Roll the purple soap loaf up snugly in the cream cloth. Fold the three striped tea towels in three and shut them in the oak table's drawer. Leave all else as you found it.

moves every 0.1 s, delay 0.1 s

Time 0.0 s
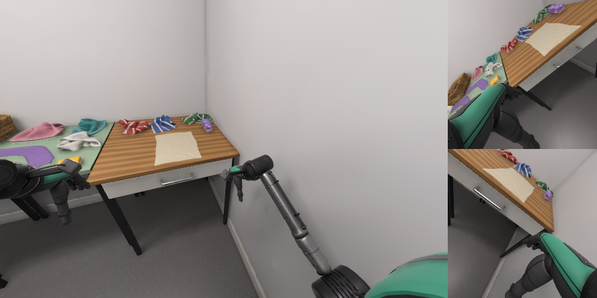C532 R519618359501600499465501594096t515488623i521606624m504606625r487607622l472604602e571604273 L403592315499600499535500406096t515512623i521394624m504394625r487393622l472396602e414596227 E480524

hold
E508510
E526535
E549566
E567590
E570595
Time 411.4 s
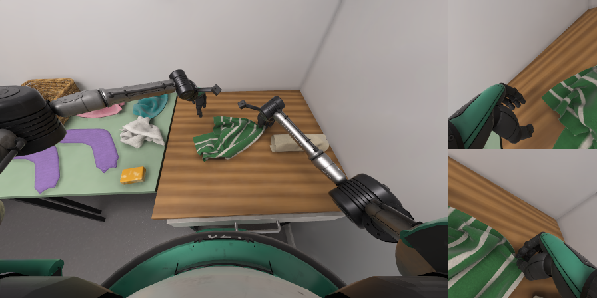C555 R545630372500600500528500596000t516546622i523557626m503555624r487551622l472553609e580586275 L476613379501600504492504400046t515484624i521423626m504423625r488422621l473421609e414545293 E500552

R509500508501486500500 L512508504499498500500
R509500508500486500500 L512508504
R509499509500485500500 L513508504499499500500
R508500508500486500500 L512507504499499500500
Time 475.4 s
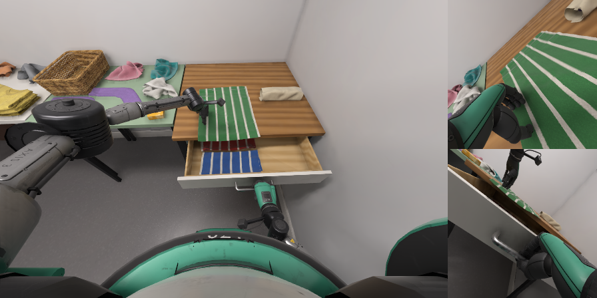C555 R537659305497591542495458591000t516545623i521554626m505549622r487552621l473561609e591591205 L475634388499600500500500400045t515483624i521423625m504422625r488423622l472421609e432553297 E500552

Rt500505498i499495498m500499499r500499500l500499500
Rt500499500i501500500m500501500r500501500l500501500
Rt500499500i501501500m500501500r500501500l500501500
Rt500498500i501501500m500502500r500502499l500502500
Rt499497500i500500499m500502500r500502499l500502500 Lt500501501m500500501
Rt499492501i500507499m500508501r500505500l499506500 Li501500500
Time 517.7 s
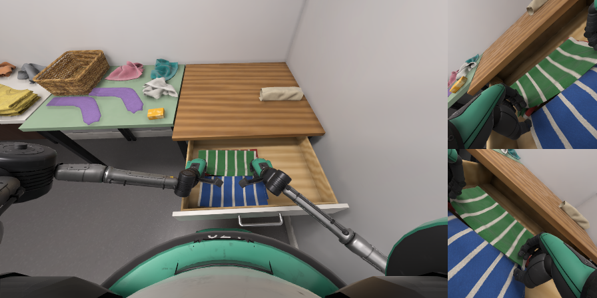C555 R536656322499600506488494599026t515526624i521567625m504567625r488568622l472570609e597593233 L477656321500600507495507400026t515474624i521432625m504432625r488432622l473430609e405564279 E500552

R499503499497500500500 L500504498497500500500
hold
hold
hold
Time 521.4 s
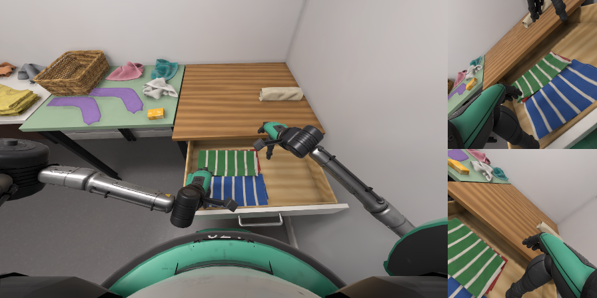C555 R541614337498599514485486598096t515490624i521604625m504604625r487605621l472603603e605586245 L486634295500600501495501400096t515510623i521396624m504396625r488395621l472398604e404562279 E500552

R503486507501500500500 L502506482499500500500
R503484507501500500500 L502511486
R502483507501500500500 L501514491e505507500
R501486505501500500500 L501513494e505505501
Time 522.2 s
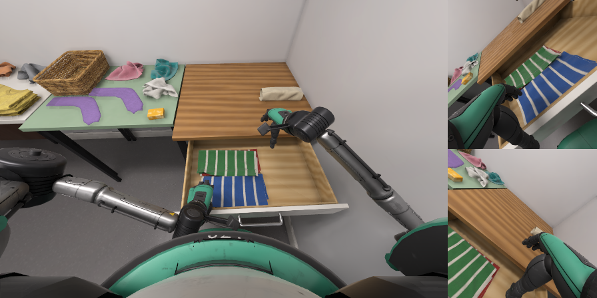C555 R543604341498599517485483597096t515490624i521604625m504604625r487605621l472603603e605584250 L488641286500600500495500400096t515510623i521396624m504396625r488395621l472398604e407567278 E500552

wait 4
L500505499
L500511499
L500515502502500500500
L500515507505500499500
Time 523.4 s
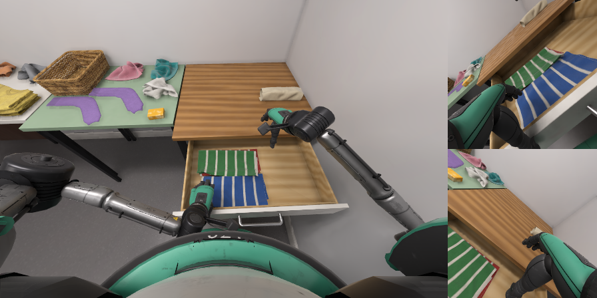C555 R543604341498599517485483597096t515490624i521604625m504604625r487605621l472603603e605584251 L488647290501599511494511401096t516517621i521396624m504396625r488395621l472398604e408570277 E500552

L498494531514499499500t498490504e502499502
L498494531514498499500t498487504e503499503
L497494531514498499500t499482506
L497494530515498499500t499482506
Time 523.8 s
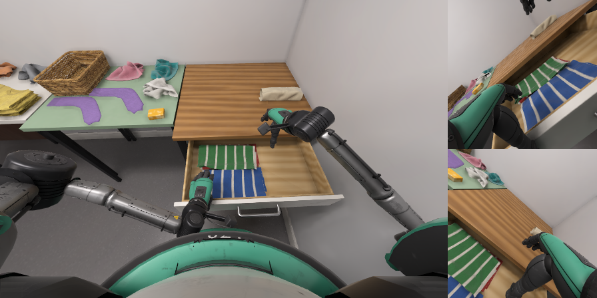C555 R543604341498599517485483597096t515490624i521604625m504604625r487605621l472603603e605584251 L487644300501596529496529404096t516520620i521396624m504396625r488395621l472398604e409570278 E500552

L497494530515498499500t499481506
L497495530514498499500t499478506
L498495531513498500500t500478506e507500505
L498495531513498500500t500478506e508499506
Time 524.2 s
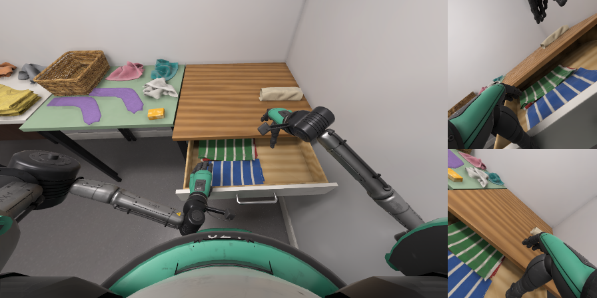C555 R543604341498599517485483597096t515490624i521604625m504604625r487605621l472603603e605584251 L486642311502589546498546411096t515517621i521396624m504396625r488395621l472398604e410571279 E500552

L498495532512498500500t500478506e507499506
L497496532510498500500t501477506e506500505
L497496532509498500500e507500505
L498496532509498499500t501478505e508500505
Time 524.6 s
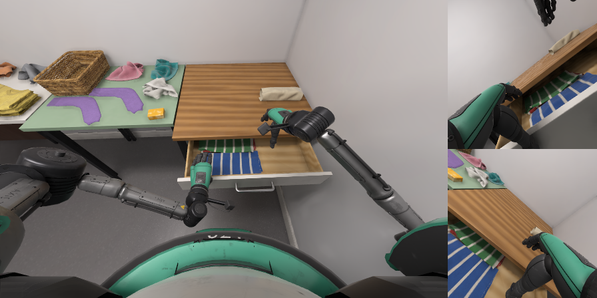C555 R543604341498599517485483597096t515490624i521604625m504604625r487605621l472603603e605584251 L485641321500582558499558418096t514514622i521396624m504396625r488395621l472398604e413571280 E500552

L498496533508498499500t501478505
L498497533506498500500
L498497533t502478505
L499497533504499500500
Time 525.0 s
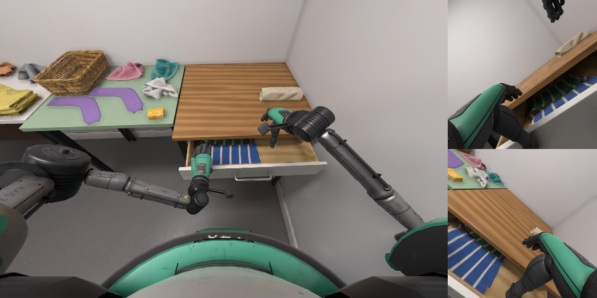C555 R543604341498599517485483597096t515490624i521604625m504604625r487605621l472603603e605584251 L484640332499577564501564423096t514511623i521396624m504396625r488395621l472398604e415570282 E500552

L499496533t503479505e508496507
L499496533504499500500t503478505e509496508
L498496533504499500500e509496507
L499497533504499499500t504478505e508498506
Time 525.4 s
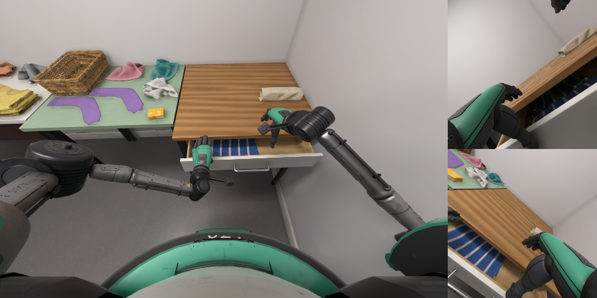C555 R543604341498599517485483597096t515490624i521604625m504604625r487605621l472603603e605584251 L483640343498575566501566425096t513511623i521396624m504396625r488395621l472398604e417569284 E500552

L499496533504499499500e509498505
L499496533e509499506
L499495533t505481504e509498506
L500496532503499500500e510499506
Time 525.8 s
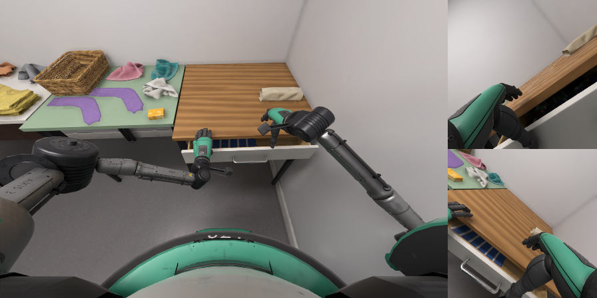C555 R543604341498599517485483597096t515490624i521604625m504604625r487605621l472603603e605584251 L483640354498574567502567426096t513510624i521396624m504396625r488395621l472398604e420568286 E500552

L500496527t506481504e509499504
L500496521e508499503
L500496514
Lt506482503
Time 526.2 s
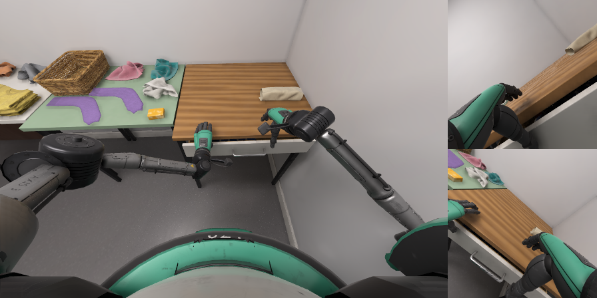C555 R543604341498599517485483597096t515490624i521604625m504604625r487605621l472603603e605584251 L482640363497573568502568427096t513510624i521396624m504396625r488395621l472398604e423568288 E500552

Lt506483503
Lt507483503
hold
L501496507502500499500
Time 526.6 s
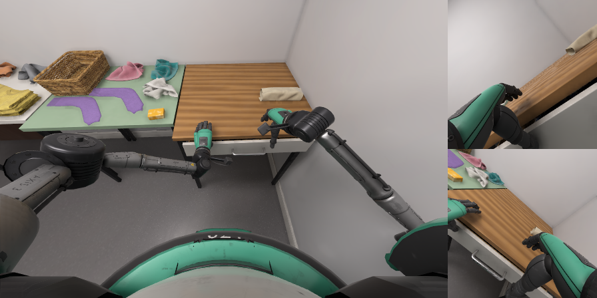C555 R543604341498599517485483597096t515490624i521604625m504604625r487605621l472603603e605584251 L482640364497573568502568427096t514510624i521396624m504396625r488395621l472398604e423568288 E500552

L501496509
L501497511
L501497511t506482504
L501497511
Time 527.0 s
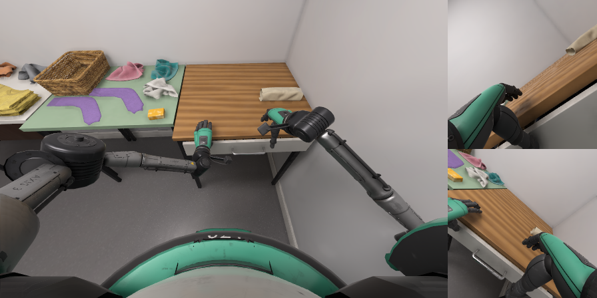C555 R543604341498599517485483597096t515490624i521604625m504604625r487605621l472603603e605584251 L482640366498573568502568427096t515511623i521396624m504396625r488395621l472398604e424568288 E500552

L501497511t507482504
hold
hold
L501497505t507481504
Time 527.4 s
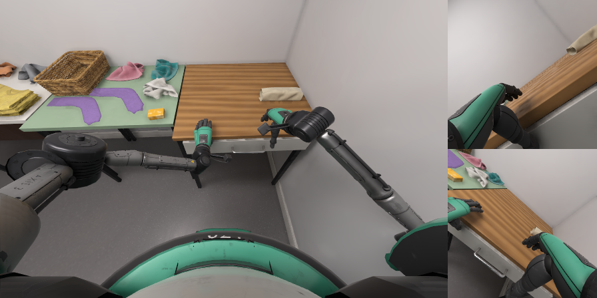C555 R543604341498599517485483597096t515490624i521604625m504604625r487605621l472603603e605584251 L482640367498573568502568427096t515511623i521396624m504396625r488395621l472398604e424568288 E500552

hold
hold
L501497508
L501497511
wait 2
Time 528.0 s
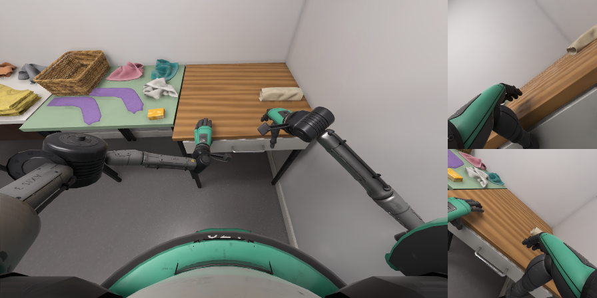C555 R543604341498599517485483597096t515490624i521604625m504604625r487605621l472603603e605584251 L482640368498573568502568427096t515511624i521396624m504396625r488395621l472398604e424568289 E500552

Lt507482504
Lt507483504
L501497506
L502497508
L502497510
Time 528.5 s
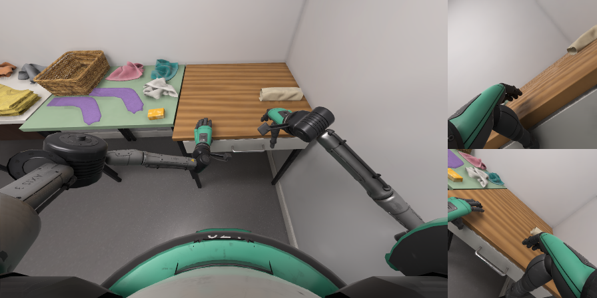C555 R543604341498599517485483597096t515490624i521604625m504604625r487605621l472603603e605584251 L482640369498573568502568427096t515511623i521396624m504396625r488395621l472398604e425568289 E500552

hold
hold
hold
L501497508
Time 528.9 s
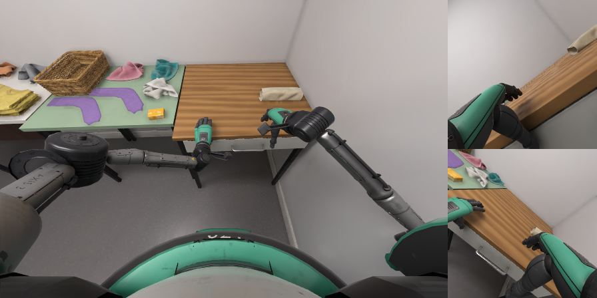C555 R543604341498599517485483597096t515490624i521604625m504604625r487605621l472603603e605584251 L482640370498573568501568427096t515511623i521396624m504396625r488395621l472398604e425568289 E500552

L501497510
hold
Lt508481504
hold
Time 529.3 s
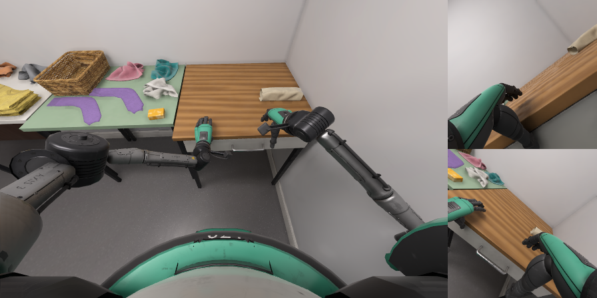C555 R543604342498599517485483597096t515490624i521604625m504604625r487605621l472603603e605584251 L482640371498573568501568427096t515512623i521396624m504396625r488395621l472398604e425568289 E500552

hold
L501497506505499499500t508480504
L501497506508499499500
L501498506507499499500t508479505
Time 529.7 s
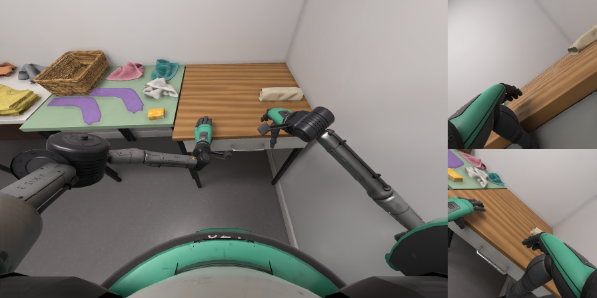C555 R543604342498599517485483597096t515490624i521604625m504604625r487605621l472603603e605584251 L482639371498572569501570428096t515513623i521396624m504396625r488395621l472398604e426568289 E500552

Lt508477505
hold
Lt508476505
L501498507t509476505
L501498502
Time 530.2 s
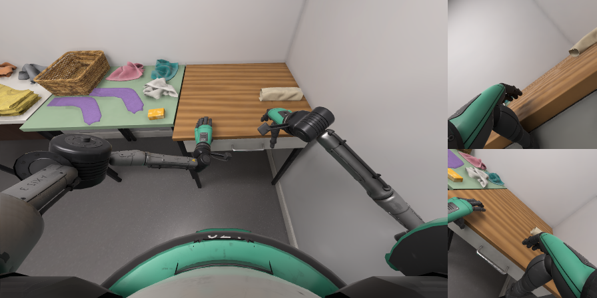C555 R543604342498599517485483597096t515490624i521604625m504604625r487605621l472603603e605584251 L482639371498570571501571430096t514512623i521396624m504396625r488395621l472398604e426569289 E500552

L501497496502499499500e499499501
L501495487500499499500e494496501
L500492481498499499500
L499487478496500500500t502490501
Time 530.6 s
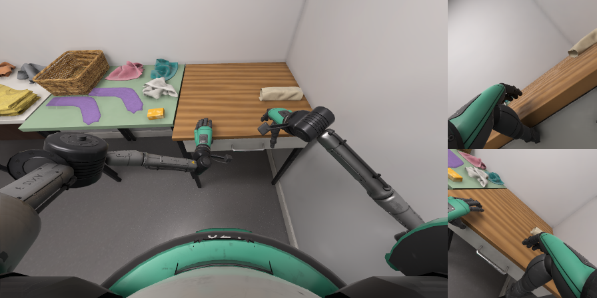C555 R543604341498599517485483597096t515490624i521604625m504604625r487605621l472603603e605584250 L482638366498571570502570429085t522496627i521396624m504396625r488395621l472398604e424568288 E500552

L498483478494501500500t496507499
L498480479493501500500t493517497
L498480479492501500500t493518497
L497480481490502500500t496512497e479480498
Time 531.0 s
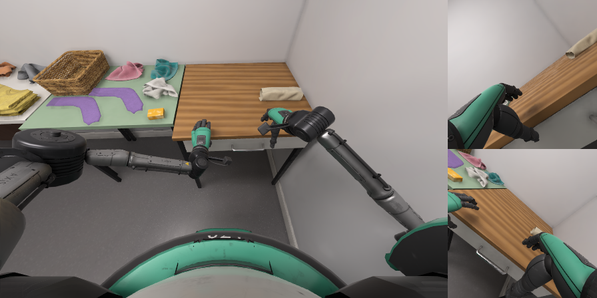C555 R543604341498599517485483597096t515490624i521604625m504604625r487605621l472603603e605584251 L482631357498577564502564423090t518502626i521396624m504396625r488395621l472398604e416563287 E500552

L495479482488504500500t498506498e477476498
L494478483488504501500e477475496
L494479482488504501500e478477494
L495477483488504501500
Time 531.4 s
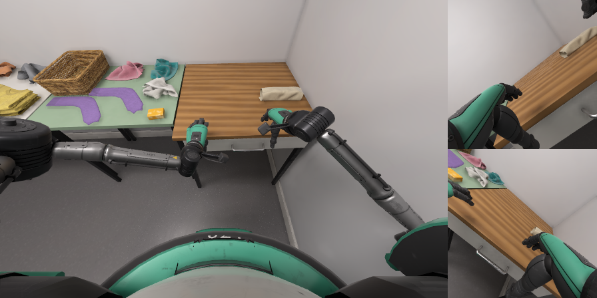C555 R543604341498599517485483597096t515490624i521604625m504604625r487605621l472603603e605584250 L480623349501586551498551414096t515510624i521396624m504396625r488395621l472398604e407555285 E500552

L495478483488505501500
L496476486488504501500
L496476487488503501500
L496475488489503501500
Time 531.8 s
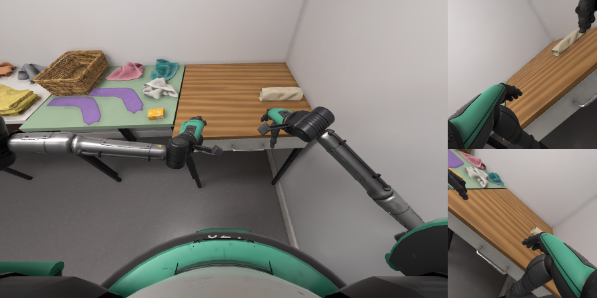C555 R543604341498599517485483597096t515490624i521604625m504604625r487605621l472603603e605584250 L478614342503593536492536407096t515511623i521396624m504396625r488395621l472398604e399546282 E500552

L496475488490503501500e491477495
L497479490491502501500e492480496
L498485493493501501500
L499493496496501501500
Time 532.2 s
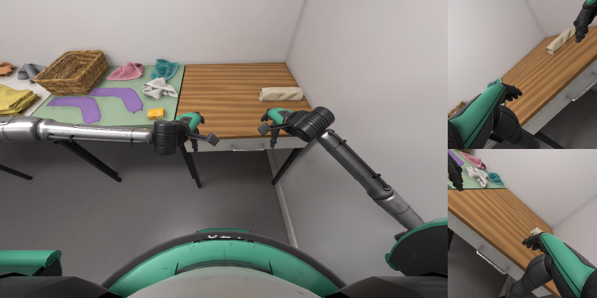C555 R543604341498599517485483597096t515490624i521604625m504604625r487605621l472603603e605584251 L477605337503597523489523403096t515511623i521396624m504396625r488395621l472398604e395537280 E500552

hold
hold
hold
hold
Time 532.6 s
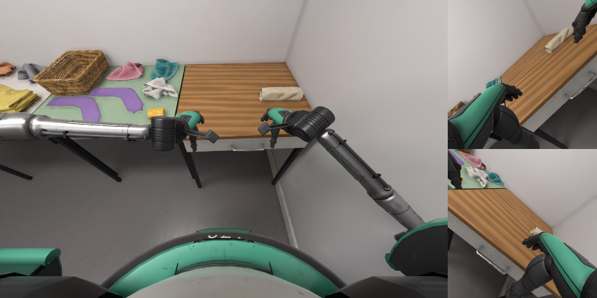C555 R543604341498599517485483597096t515490624i521604625m504604625r487605621l472603603e605584250 L477604336503598521488521403096t515511623i521396624m504396625r488395621l472398604e394536279 E500552

hold
hold
L500499500
hold
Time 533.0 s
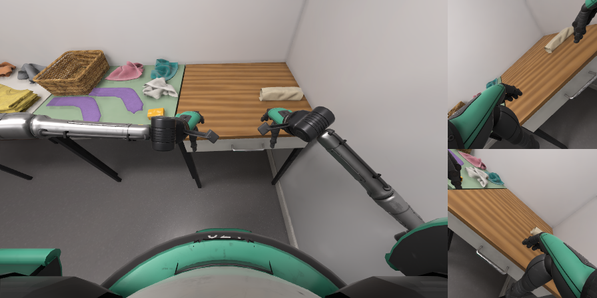C555 R543604341498599517485483597096t515490624i521604625m504604625r487605621l472603603e605584250 L477604336503598521488521403096t515511623i521396624m504396625r488395621l472398604e394536279 E500552

hold
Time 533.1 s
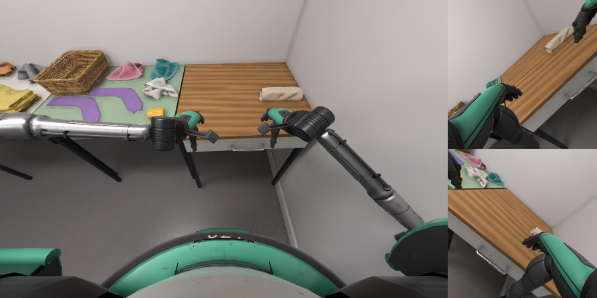C555 R543604341498599517485483597096t515490624i521604625m504604625r487605621l472603603e605584250 L477604336503598521488521403096t515511623i521396624m504396625r488395621l472398604e394536279 E500552

hold
hold
hold
hold
hold
hold
hold
L500500500
done
